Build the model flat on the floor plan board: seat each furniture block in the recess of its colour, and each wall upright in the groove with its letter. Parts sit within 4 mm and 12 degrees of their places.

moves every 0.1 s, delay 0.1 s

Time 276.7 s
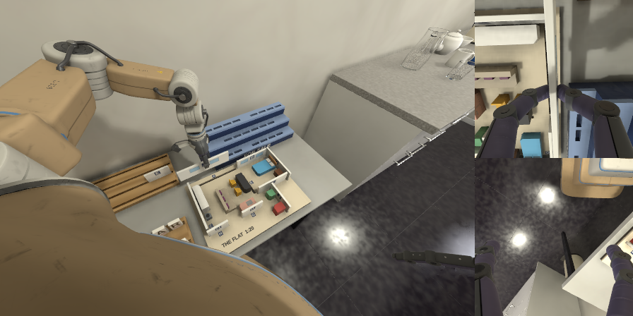C552 R596593257500600500412500548126t500426646i500574647e626506217 L469628351500600499451501587001t500509645i500491646e423537342 E529552

L509513500
L502522499
L499527499
L498527500
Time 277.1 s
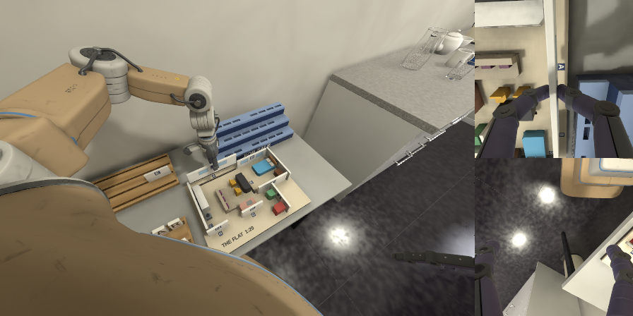C551 R596593257500600500412500548126t500426646i500574647e626506217 L473634351500600499451501587001t500509645i500491646e427540342 E529552

L499520499
L499511499
L499504499
hold
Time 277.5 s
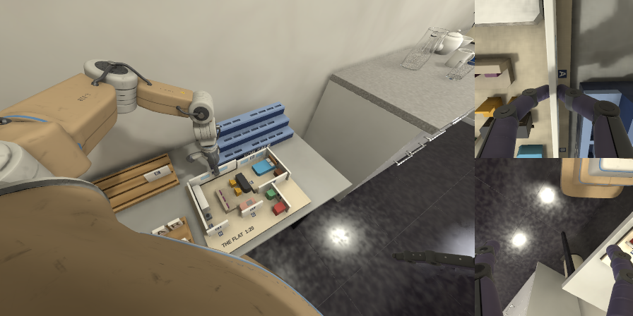C552 R596593257500600500412500548126t500426646i500574647e626506217 L473644351500600499451501587001t500509645i500491646e428546342 E529552

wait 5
L499499499
hold
hold
hold
L500499500498501499500
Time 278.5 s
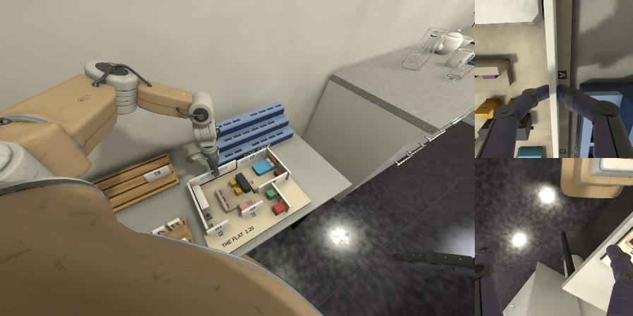C552 R596593257500600500412500548126t500426646i500574647e626506217 L473644351500600499451501587001t500509645i500491646e428546342 E529552

L499499500496501497500
L499499500
hold
hold
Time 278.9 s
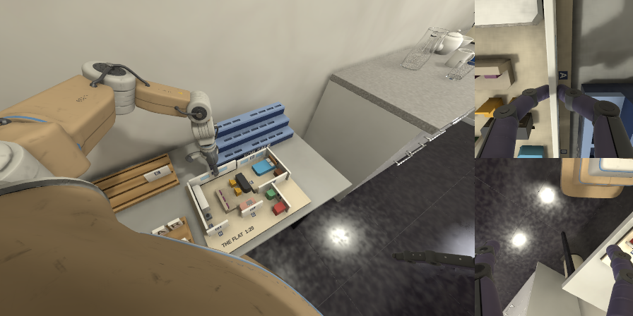C552 R596593257500600500412500548126t500426646i500574647e626506217 L473644351503600496451505587001t500509645i500491646e427546341 E529552

hold
hold
L499499498499500501500
L499499498499500502500
L500500499499500502500
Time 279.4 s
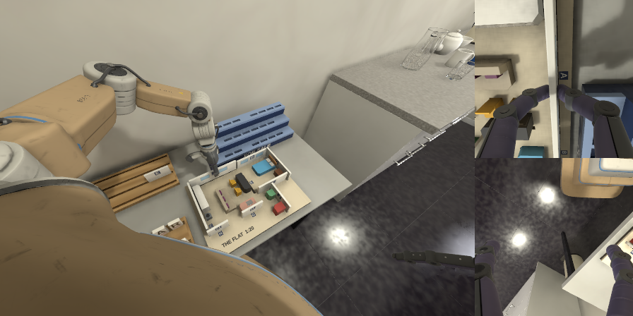C552 R596593257500600500412500548126t500426646i500574647e626506217 L473644351501600495451505587001t500509645i500491646e428546342 E529552

L500501500499500502500
L501502500
L502501500
L500501499501500499500
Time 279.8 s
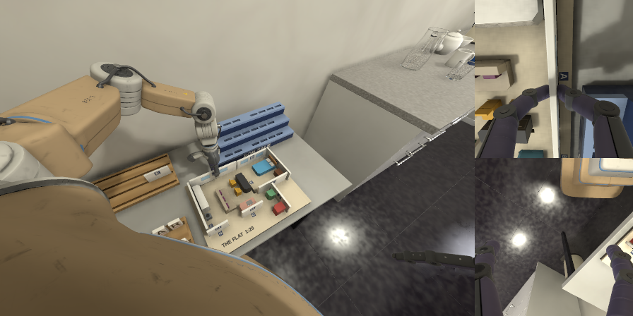C552 R596593257500600500412500548126t500426646i500574647e626506217 L473646351500600494451505587001t500509645i500491646e430547342 E529552

L498502499501500498500
L498502498501500498500
L498502498501500498500
hold
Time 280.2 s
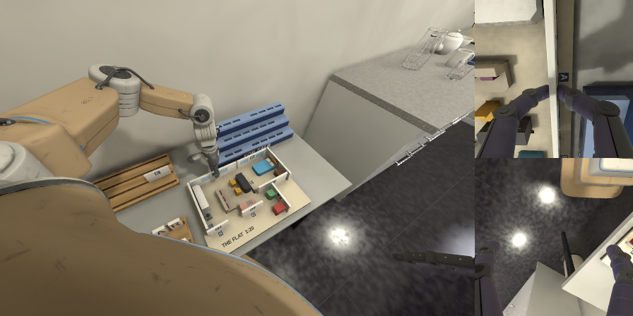C552 R596593257500600500412500548126t500426646i500574647e626506217 L473647351502600495451505587001t500509645i500491646e428548341 E529552

L499499499
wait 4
L499500499
hold
Lt500476486i500537474
hold
hold
Lt500487494i500521489
Lt500500499i500501500
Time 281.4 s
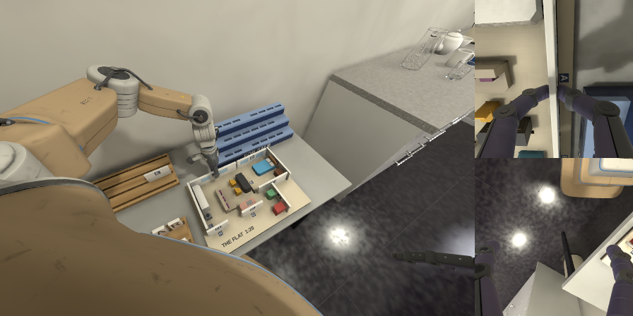C551 R596593257500600500412500548126t500426646i500574647e626506217 L473647351503600495451505587001t500509644i500491646e428548341 E529552

Lt500502500i500498500
Lt500504500i500496500
Lt500511501i500489500
Lt500515501i500486500
Lt500510501i500489501
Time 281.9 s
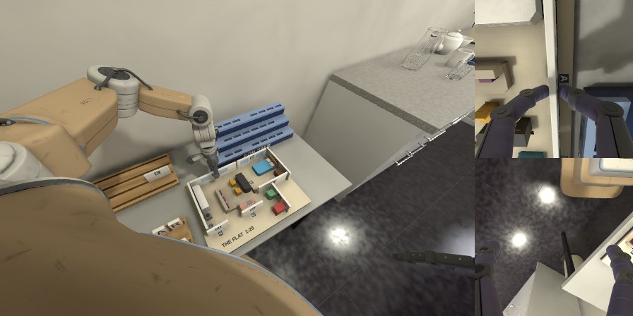C552 R596593257500600500412500548126t500426646i500574647e626506217 L473648351503600495451505587016t500517645i500485646e428548341 E529552

Li500494500
Li500499500
hold
L500495499
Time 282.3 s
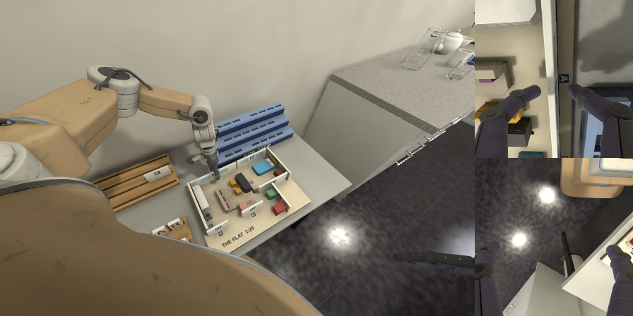C552 R596593257500600500412500548126t500426646i500574647e626506217 L473647351503600495451505587031t500524646i500476646e428548341 E529552

L500489499
L496482499
L490477499
L480479500
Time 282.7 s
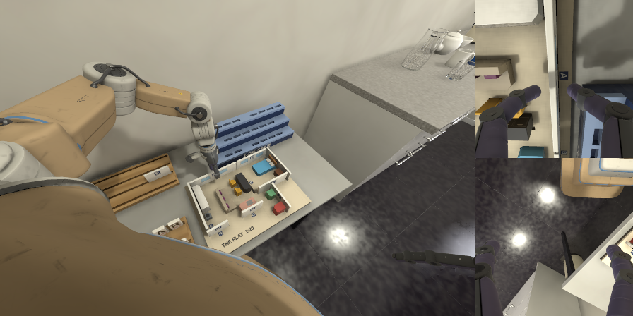C552 R596593257500600500412500548126t500426646i500574647e626506217 L472642351503600496451505587031t500525646i500477646e424545341 E529552

L468488500500499501500
L456496501501499501500
L446499501
L439499501501500501500
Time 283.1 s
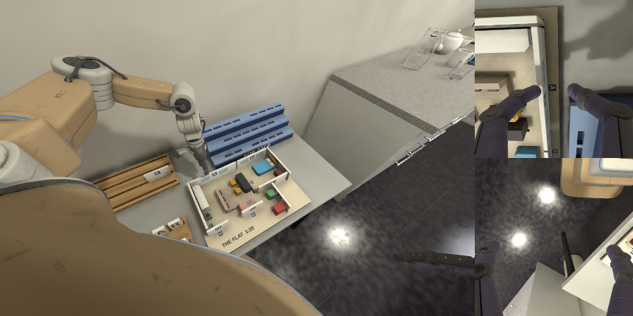C552 R596593257500600500412500548126t500426646i500574647e626506217 L460638352502600496451504587031t500525646i500477646e414542339 E529552

L439499501501500501500
L439499501502500501500
L439499501
L445498501501500501500
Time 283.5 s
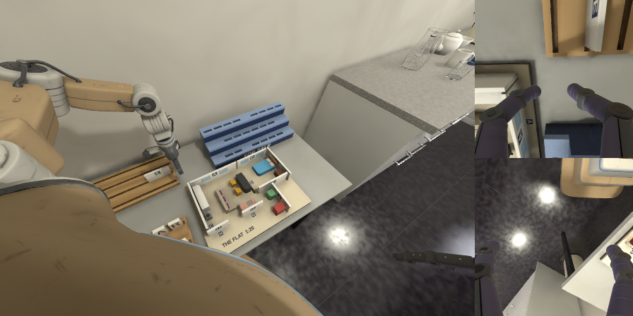C551 R596593257500600500412500548126t500426646i500574647e626506217 L431638353501600499451502587031t500525646i500477646e390541326 E529552

L453498501501499501500
L466498500
L478498500501500501500
L488498500
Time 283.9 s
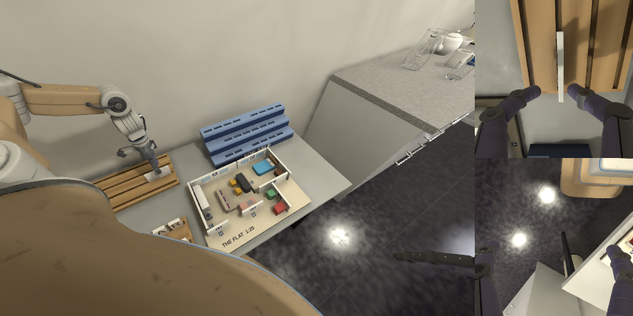C551 R596593258500600500412500548126t500426646i500574647e627506217 L414638354501600499450501586031t500525646i500477646e384540319 E529552

hold
hold
hold
hold
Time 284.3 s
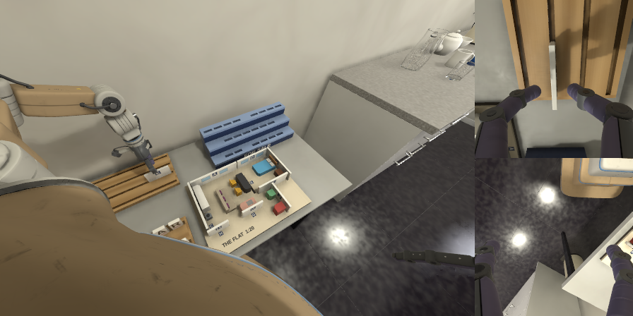C551 R596593258500600500412500548126t500426646i500574647e626506217 L410638354500600500450500587031t500525646i500477646e382540318 E529552

hold
L502498498
hold
L501498499
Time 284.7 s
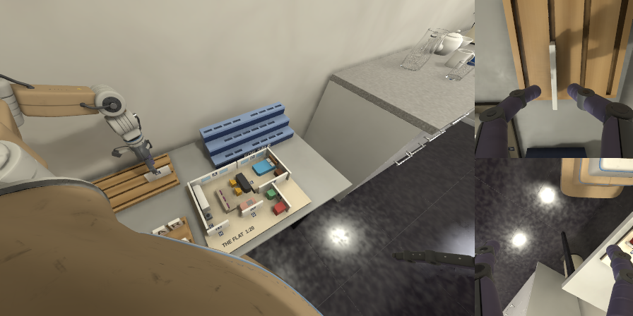C551 R596593258500600500412500548126t500426646i500574647e626506217 L411638354500600500450500587031t500525646i500477646e383540318 E529552

hold
hold
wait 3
L499504498t500495500i500504500
L499510498
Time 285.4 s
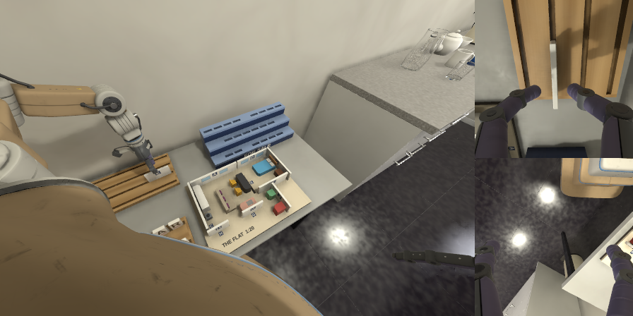C551 R596593258500600500412500548126t500426646i500574647e626506217 L411638354500600500450500587031t500524646i500477646e383540318 E529552

L499514498t500495500i500504500
L500515499t500495500i500504500
L500512499t500495500i500504500
L500507499t500495500i500504500
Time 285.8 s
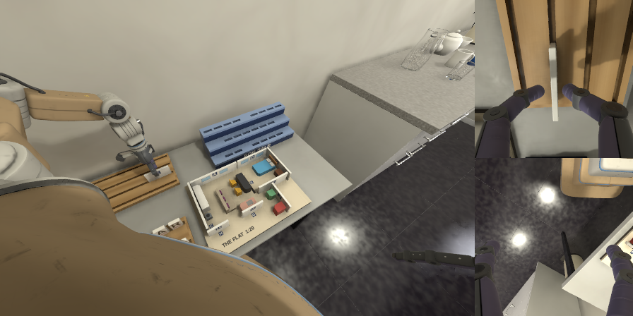C551 R596593258500600500412500548126t500426646i500574647e626506217 L411645354500600500450500587020t500518646i500481646e384541320 E529552

Lt500495500i500504500
Lt500495500i500504500
Lt500495500i500504500
Lt500495500i500504500
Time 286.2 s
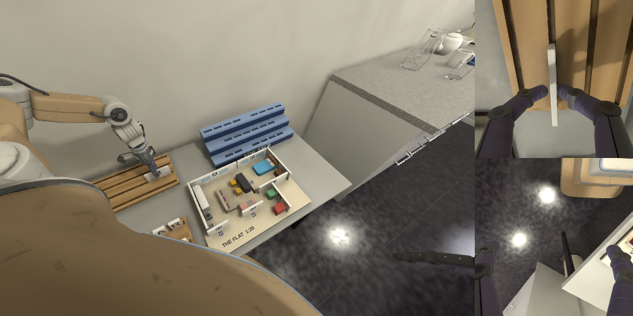C551 R596593258500600500412500548126t500426646i500574647e626506217 L410646354500600500450500587009t500512646i500486646e385542320 E529552

Lt500495500i500504500
Lt500496498i500506498
Lt500486492i500522489
Lt500477486i500535478
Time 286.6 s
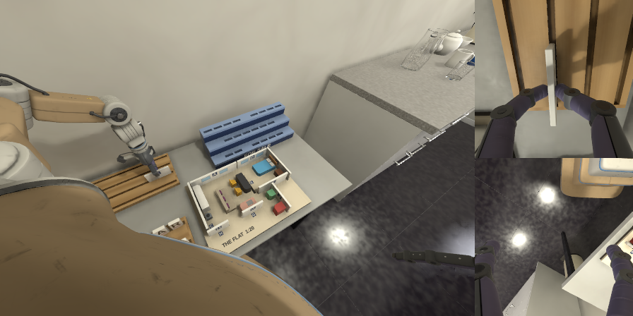C551 R596593258500600500412500548126t500426646i500574647e626506217 L410646354500600500450500587004t500508646i500487647e385542320 E529552

Lt500475484i500538475
Lt500475485
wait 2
L501491498
L501481498
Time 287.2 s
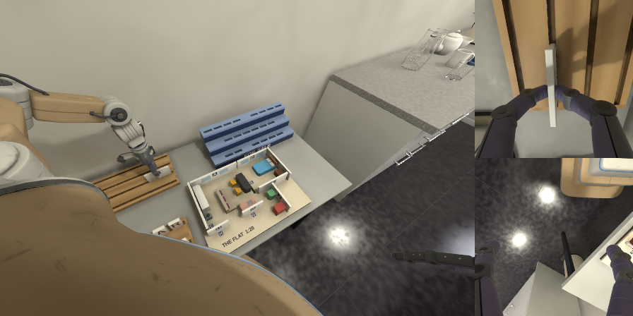C551 R596593258500600500412500548126t500426646i500574647e626506217 L410646354500600500450500587001t500507645i500489646e385542320 E529552

L504467499501498500500
L510457498500495500500
L523459496499490500500
L536470495499484500500
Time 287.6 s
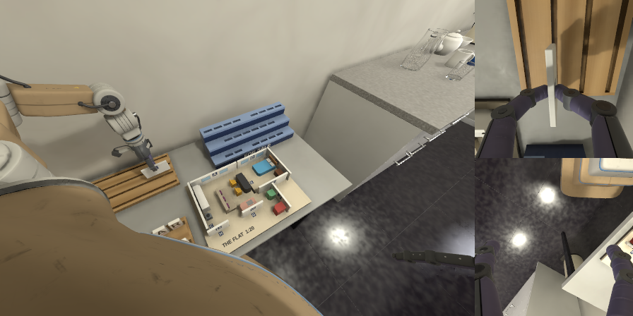C551 R596593258500600500412500548126t500426646i500574647e627506217 L412634354500600501447500585001t500507645i500489646e382539317 E529552

L550483495499478500500e523495525
L560493493499473499500e533496532
L564498492499471499500e540497533
L567499491499470499500
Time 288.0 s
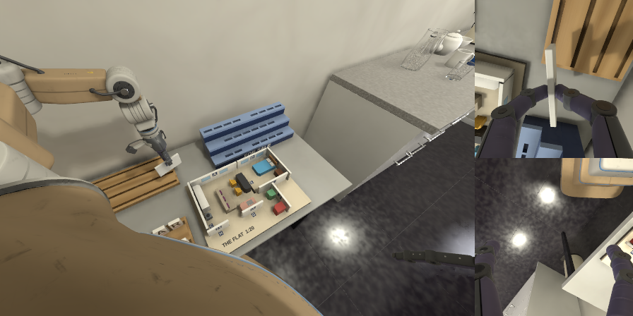C551 R596593258500600500412500548126t500426646i500574647e626506217 L432626352501600500424500566001t500507645i500489646e390537326 E529552

L566498492499471498500e551497530
L566498491499470498500e555497526
L566498492500469498500e557499521
L566499492500470498500e560498516
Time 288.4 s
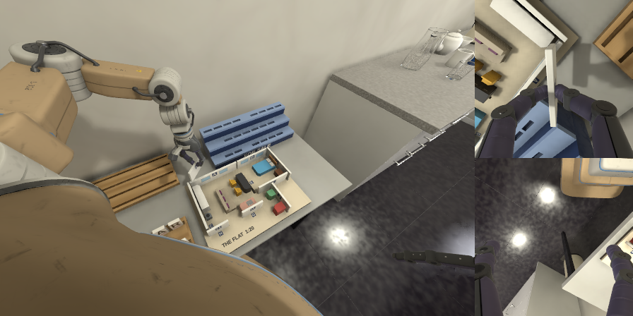C552 R596593257500600500412500548126t500426646i500574647e626506217 L460626349502600500404502527001t500507645i500489646e412536338 E529552

L566498492500470498500e561498510
L565498492500470498500
L562501492501471498500
L557504492501474498500
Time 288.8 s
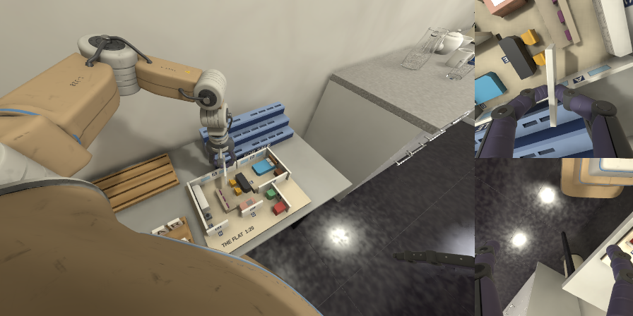C552 R596593257500600500412500548126t500426646i500574647e626506217 L488626346504600501401504484001t500507645i500489646e437535343 E529552

L545512494501479499500
L530520496501486499500
L515526498501492498500
L505529499
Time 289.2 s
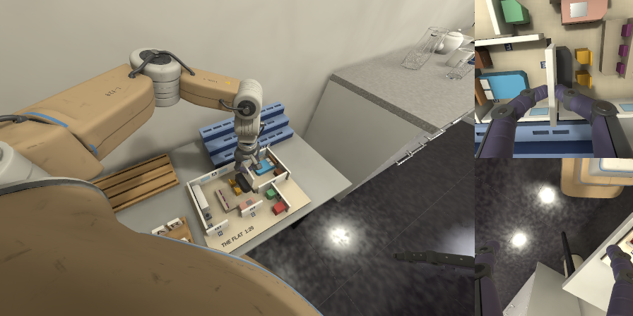C551 R596593257500600500412500548126t500426646i500574647e625506217 L509633343504600503412505453001t500507645i500489646e458543340 E529552

L499522500
L499514500500500500500
L499506500
L499501499
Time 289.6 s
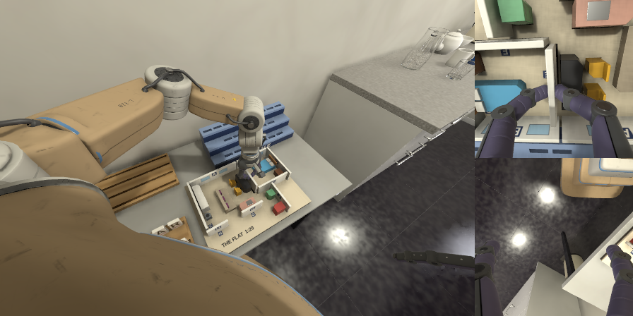C552 R596593257500600500412500548126t500426646i500574647e626506216 L510641343504600503413505451001t500507645i500489646e460548338 E529552

hold
hold
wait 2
L498498500t500476486i500538475
L497499500
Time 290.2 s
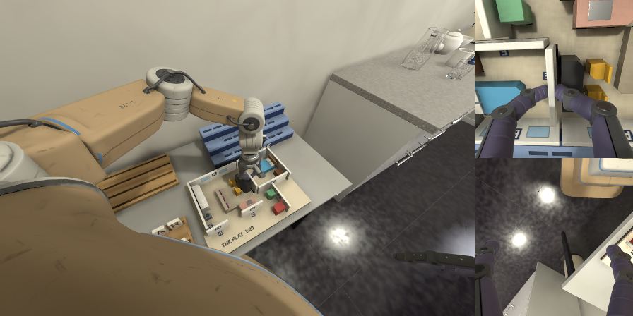C551 R596593257500600500412500548126t500426646i500574647e626506216 L510642343504600503413505451001t500507645i500489646e460548338 E529552

hold
L498499499
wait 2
L498499499
L497499499
